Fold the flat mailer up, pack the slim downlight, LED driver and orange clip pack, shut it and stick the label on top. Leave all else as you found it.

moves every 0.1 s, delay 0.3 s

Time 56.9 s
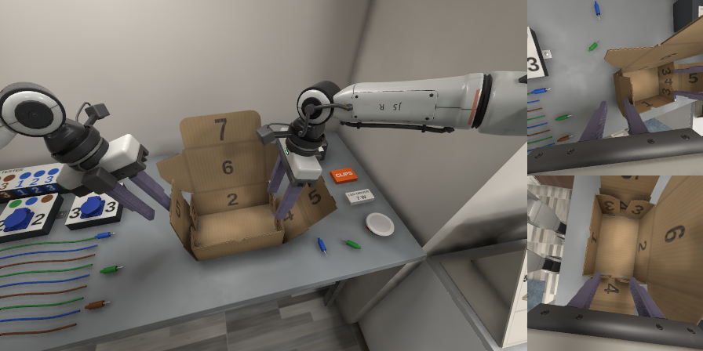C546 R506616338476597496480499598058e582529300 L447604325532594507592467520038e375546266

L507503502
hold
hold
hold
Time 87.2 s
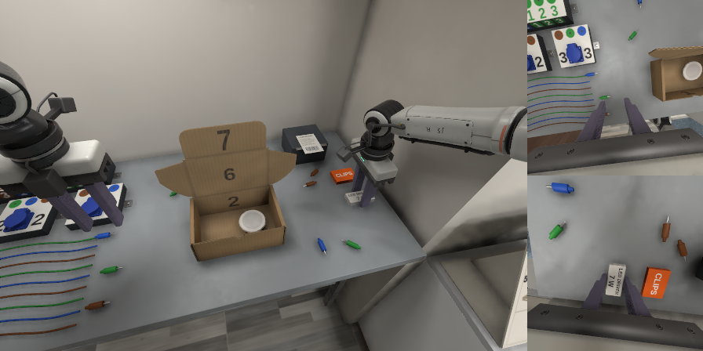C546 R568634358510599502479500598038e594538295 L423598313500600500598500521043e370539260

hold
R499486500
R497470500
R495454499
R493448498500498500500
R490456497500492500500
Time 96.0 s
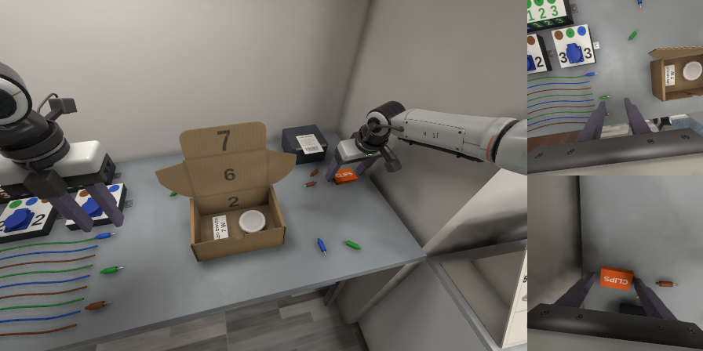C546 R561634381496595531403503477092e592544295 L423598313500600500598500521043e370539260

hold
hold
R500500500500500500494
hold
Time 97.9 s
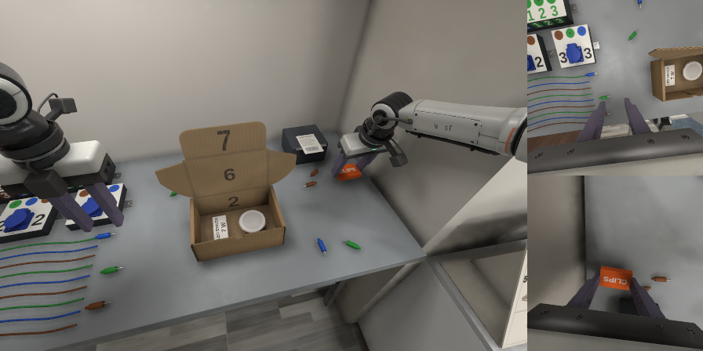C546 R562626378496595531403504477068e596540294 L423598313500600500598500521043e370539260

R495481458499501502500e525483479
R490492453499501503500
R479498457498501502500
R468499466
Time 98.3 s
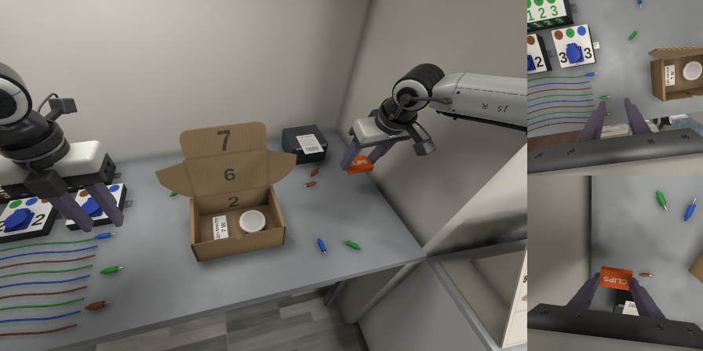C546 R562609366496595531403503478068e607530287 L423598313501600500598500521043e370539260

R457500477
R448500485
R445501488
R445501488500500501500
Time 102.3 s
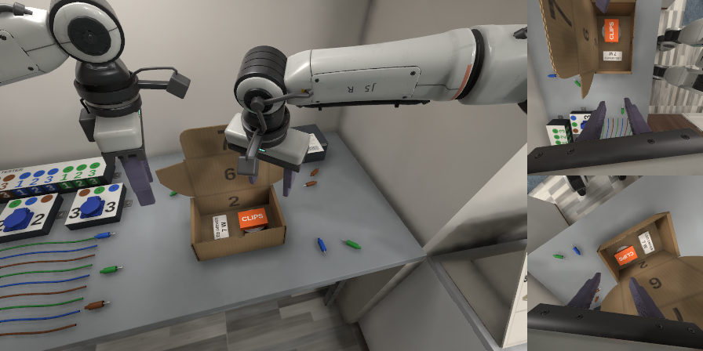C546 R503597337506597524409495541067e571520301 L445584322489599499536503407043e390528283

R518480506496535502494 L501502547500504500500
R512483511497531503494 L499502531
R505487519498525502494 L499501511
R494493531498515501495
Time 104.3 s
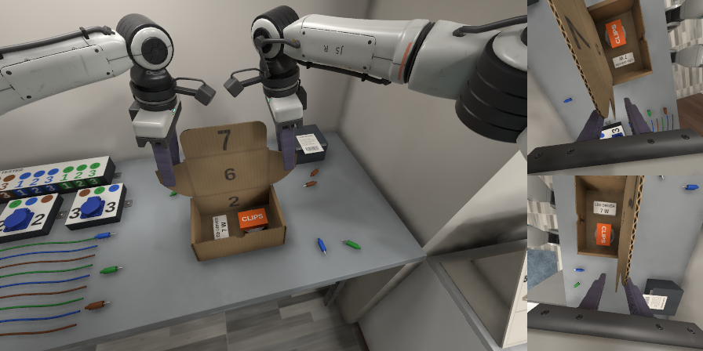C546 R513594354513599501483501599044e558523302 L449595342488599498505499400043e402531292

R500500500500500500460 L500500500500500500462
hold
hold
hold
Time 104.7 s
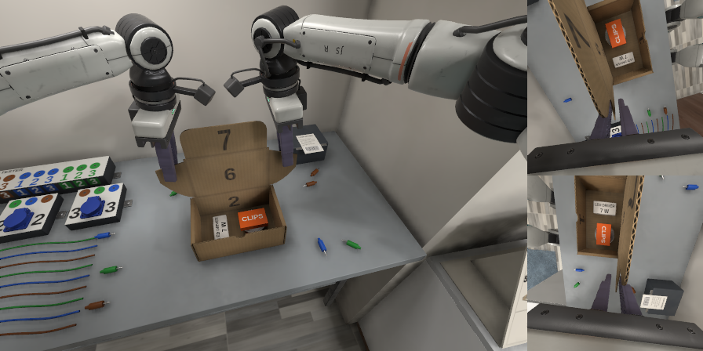C546 R513594354513599501483501599019e559523302 L449595342488599498505499400016e402531292

hold
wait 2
R500500491503517502500 L502500491504480500500
R501501482507535503500 L505500482508460501500
R499502480508541504500 L508501479509453499500
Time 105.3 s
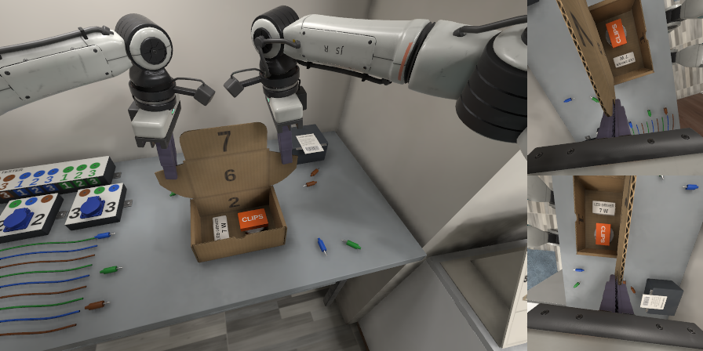C546 R513594354513599501483501599002e559523302 L449595342488599499505499400002e402531292

R497502481506542505500 L510502481507452497500
R495503483504542506500 L512503484507452495500
R493503485504542507500 L514504486507453494500
R492503486504542508500e510494497 L516504489507453493500e495502499
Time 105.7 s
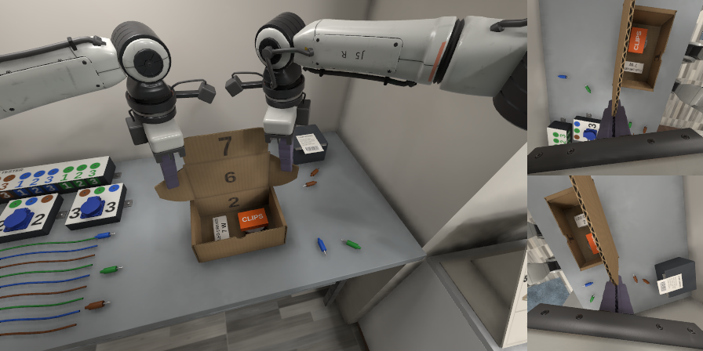C546 R513595349510599506524492597002e566521302 L450595336487599503550509414002e398532290

R490503488503542509500 L517504492507453492500
R488503490503542509500 L517504495507454491500
R489503492504539509500 L515504497508458491500
R494506491510524509500 L510508494513474495500
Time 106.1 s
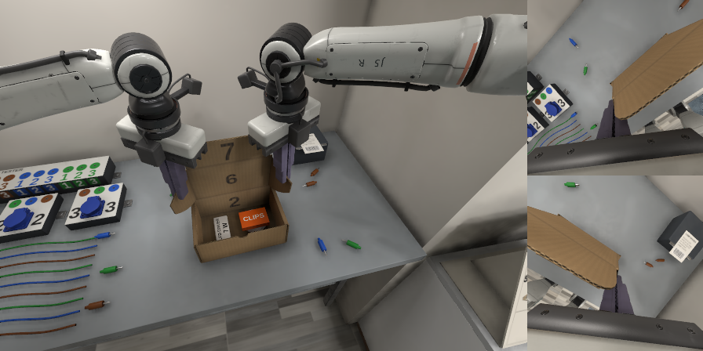C546 R510596342504600508577492564002e573519300 L456596330492599506594510469002e396533288

R501510490517508506500 L505511490518491501500
R504513488520501504500 L503514487520499504500
R503514489521501504500 L502515488521500504500
R503515491521500504500e505502499 L501517490521501505500e505510503
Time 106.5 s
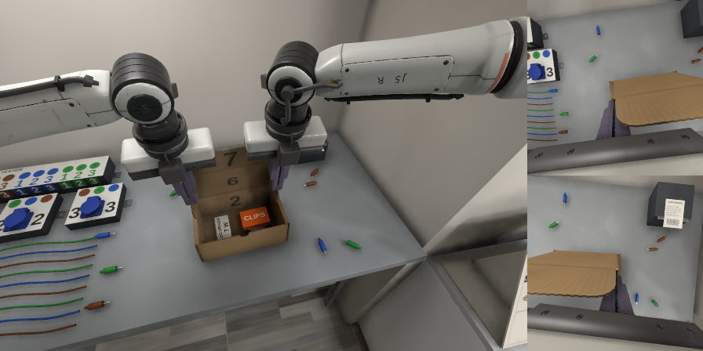C546 R506598338496598518598501517002e578517299 L462598328496598518597499525002e395535287

R503516492520499503500e501512503 L501517491520502505500e511512507
R504517494520498501500e496521506 L500518492519503507500
R503516495519497500500e492524507 L499517494517504508520
R501509498511498500500e493516504 L499511496510502505500
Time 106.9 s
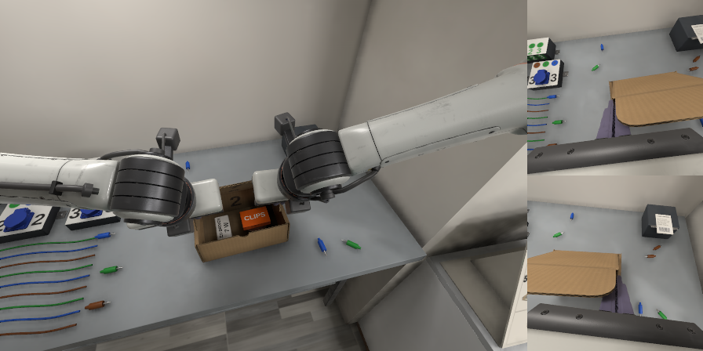C546 R507605332488585552598502518002e584517297 L463605323489584552597498524002e395540288

R499502501504499500500e496503502
Re499498500
hold
L499501501499501500500
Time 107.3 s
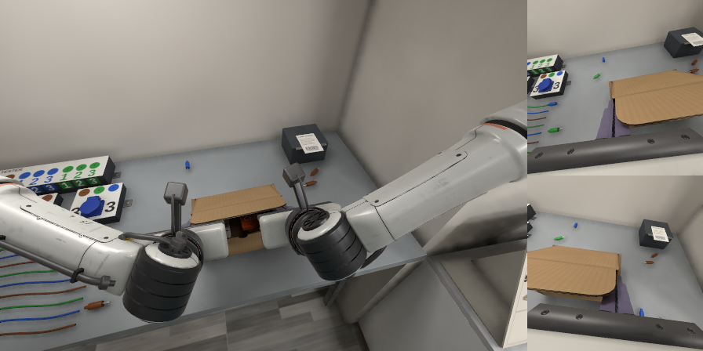C546 R508610330485571569598499522002e582525299 L463609320484570570598501521002e402546291

L500497499
L502487489
L502478479499500500500
L492484482494500499500
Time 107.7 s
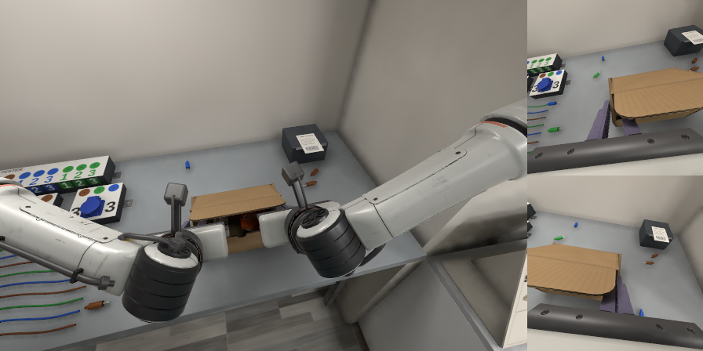C546 R508610330485571569597499522002e582525299 L463610320485571569598501520022e402546291

L479495491488500499500
L476495497482505500500
L483489499478511503500
L492480503482521508500e480470482
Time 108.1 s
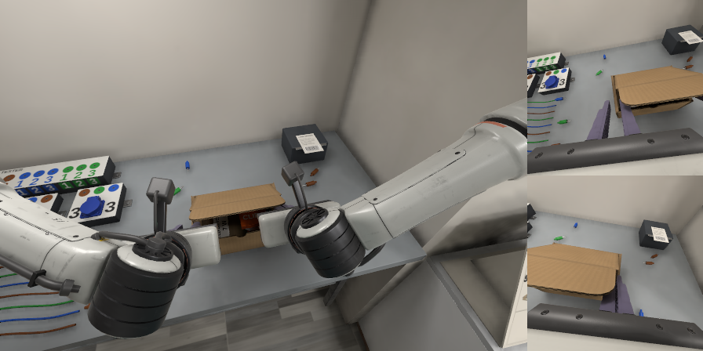C546 R508610330485571569597499522002e581525299 L461604313486575565598501520022e400544290

L497475507488529512500e491472490
L498473509491533515500e497476495
L499474510491534515500e502479498
L503476513492534515500
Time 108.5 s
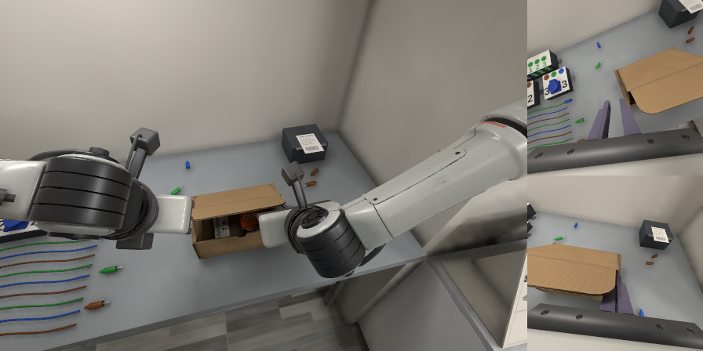C546 R508610330485571569597499522002e582525299 L455597314491589545599512495022e386533280

L509480516493535514540
L514484519493535513540
L519487519493535512540
L527489516493534510540
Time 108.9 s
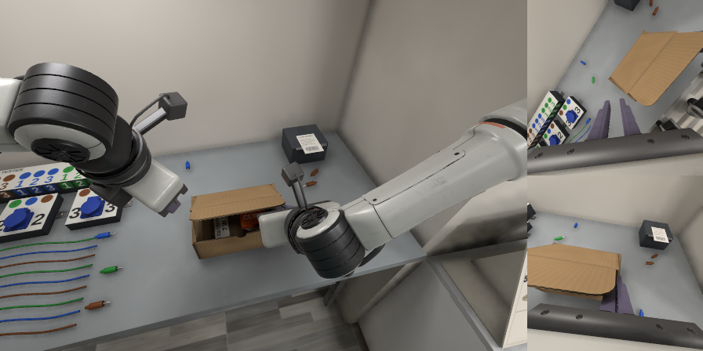C546 R508610331485571569597499522002e582525299 L455587318492592538583527452022e386524279

L534491512493532507538
L541493505497525496500e516498510
L542497498501516486500
L527507491502508488500
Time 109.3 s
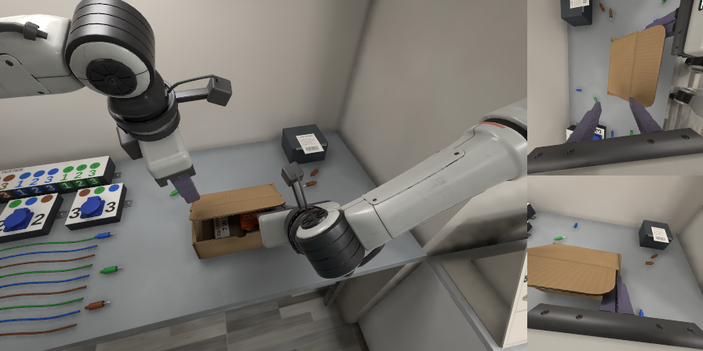C546 R508610330485571569597499522002e582525299 L465581326495595530537530412075e395520285

L511515488
L503511492
L501504497
hold
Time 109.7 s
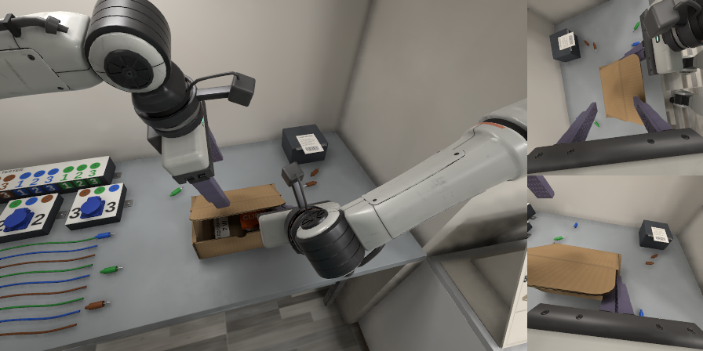C546 R508610331485571569597499522002e582525299 L479582325513595529520526406085e398522288

hold
R500500500500500500520
hold
hold
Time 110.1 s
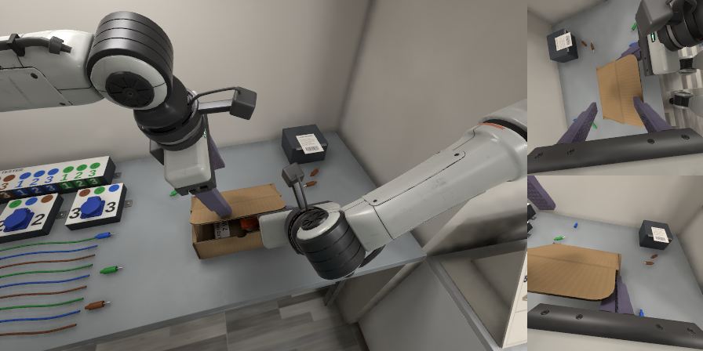C546 R508610330485571569597499522002e582525299 L480584323513595529521526406085e398523288

hold
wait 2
R500498499
R502488492
R506478487499499500500
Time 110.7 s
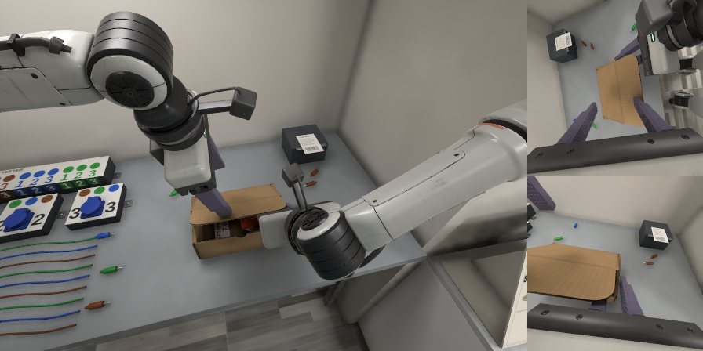C546 R508610330485571569597499522022e582525299 L480584323513595529521526406085e398523288

R517481496497498501500
R526491510493498501500
R521498524486496503500e538481476
R510499533480494505500
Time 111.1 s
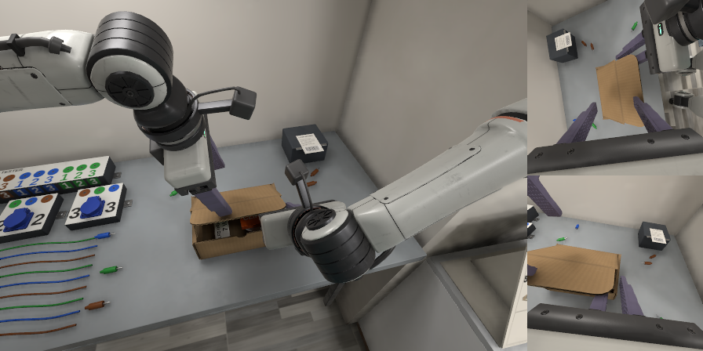C546 R509605327485571569597499523022e584522298 L480584323513595529521526406085e398523288

R501498539478494506500e511492491
R495498540479494507500e501516504
R487503538482495507500e492530513
R482508536486496506540
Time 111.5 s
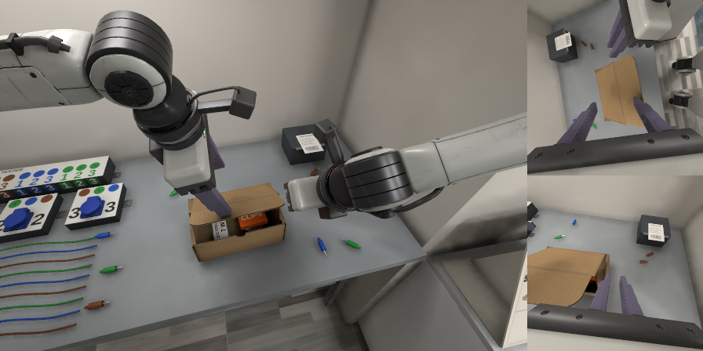C546 R517602336478582553596508528022e599514289 L480583323513595529521526406085e397523288

R476510534489496506540
R473511530491497505540
R468515518493498504540
R462517507496499503540
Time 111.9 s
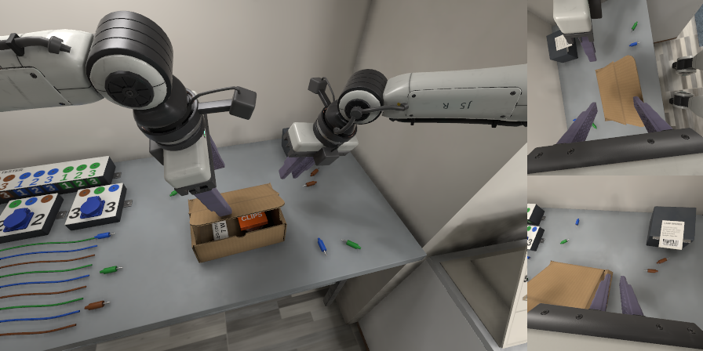C546 R514603351468590529592524530022e595523294 L480583323513595529521526406085e397523288

R459519500498499502540
R460519497498500501540
R472521493499500500534
R484521489
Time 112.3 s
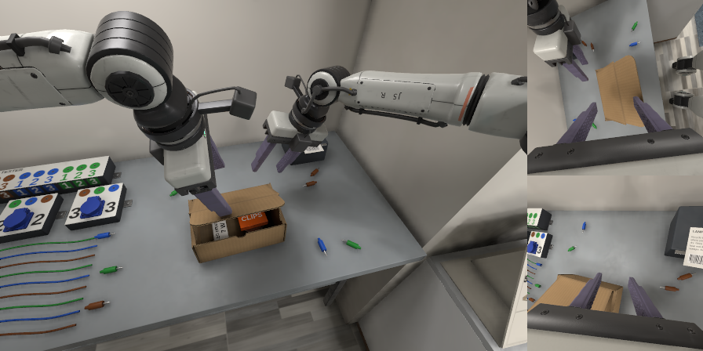C546 R499609362460590515589535530062e579533301 L480584323513595529521526406085e398523288

R490521488
R491519488 L500503499499500500510
R494512493 L501517494497500499500
L503532489495499499525
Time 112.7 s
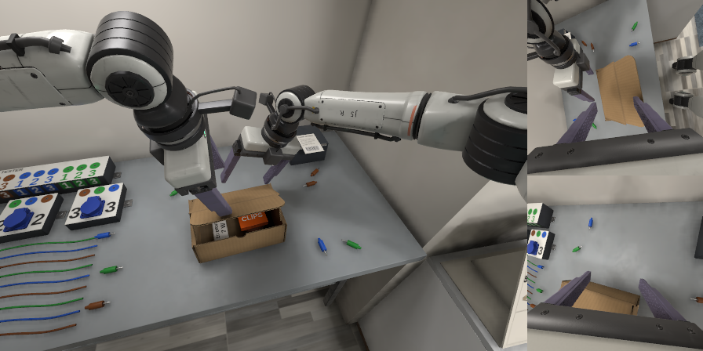C546 R487617360459590513589536529112e569539302 L480584323513595529521526406085e398523288

L502536490493499499500
L502532494493500498500
L501529496492500498500e498512500
L500529496493500498508e501513501
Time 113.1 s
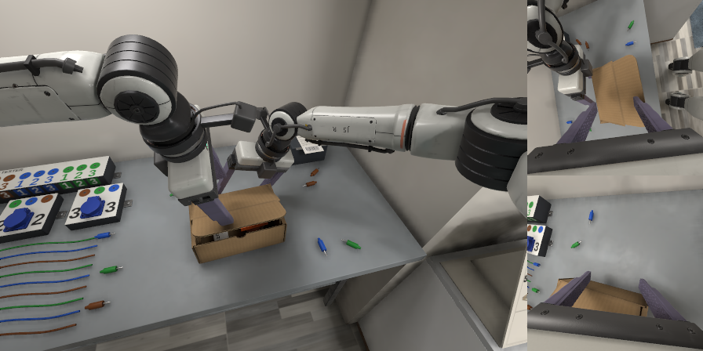C546 R483623356459590513588536530112e568541303 L480588321514596526521523405085e398527289

L500533498495500499500e501516501
L499538500
R500501499 L500533500505500502500
L500523499513500503500
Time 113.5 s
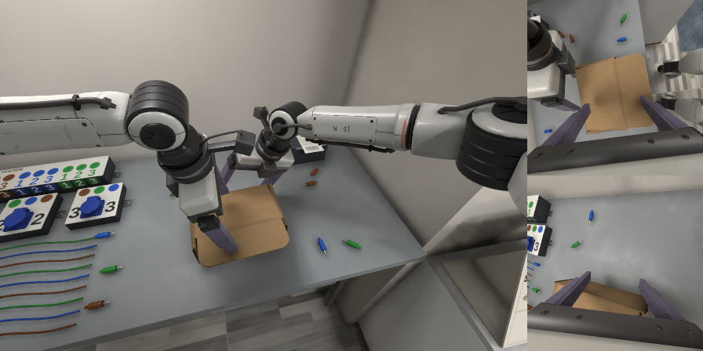C546 R484623356459590513588536530112e568541302 L481604318517598514522510403118e397534289

L501516499516500504500
L501514498512500503510
L501502495496501499500
L501489492480501496500
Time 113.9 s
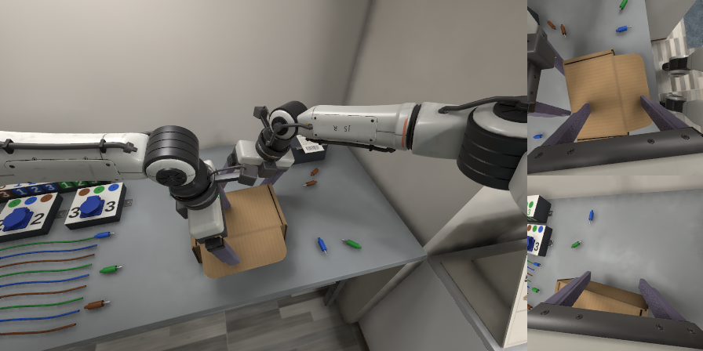C546 R484623356459590513588536530112e568541303 L481616319515597521523517404118e398539290

L501480494474500494500
L502478495475500493500
L503486491487500496500
L504495487500500500500
